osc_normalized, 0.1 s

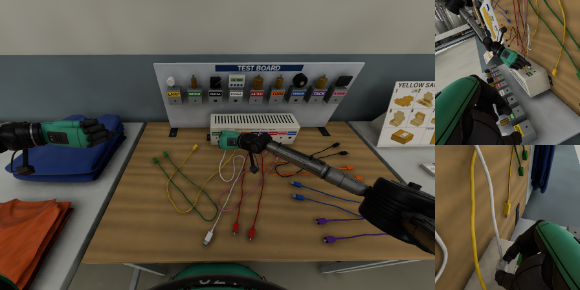R 615 -41 57, 79 1 -61, -4 100 -3, 2, tips 16 35 124, 16 59 125, 7 45 63, -10 43 56, -22 41 51. L 490 361 235, 88 -29 -37, 34 94 7, 15, tips 15 -26 124, 15 -68 125, 7 -44 74, -10 -40 66, -21 -39 59. Base. Head 0 43. Camera 108 0 568, 69 0 -73, 0 -100 0

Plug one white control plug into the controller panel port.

[0.000, 0.000, 0.000, 0.000, 0.000, 0.000, 1.00, 0.000, 0.000, 0.000, 0.000, 0.000, 0.000, 0.000, 0.000, 0.000, 0.000, 0.000, 0.000, 0.000, 0.000, 0.000, 0.000, 0.000, 0.000, 0.000, 0.000, 0.000, 0.69, 0.000, 0.000, 0.000, 0.000, 0.000, 0.000, 0.000, 0.000, 0.000, 0.000, 0.000, 0.000, 0.000, 0.000, 0.000, 0.000, 0.000, 0.000, 0.000, 0.000]
